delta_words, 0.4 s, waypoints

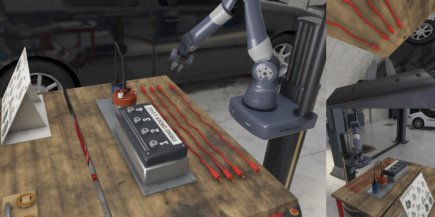R 86 626 1561, -22 80 55, -95 -31 7, 25. Base. Camera 779, 2 49 87, 100 -3 0

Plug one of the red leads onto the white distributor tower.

R right 10 down 57 away 23 tipaway 12 ccw 20 tipright 13
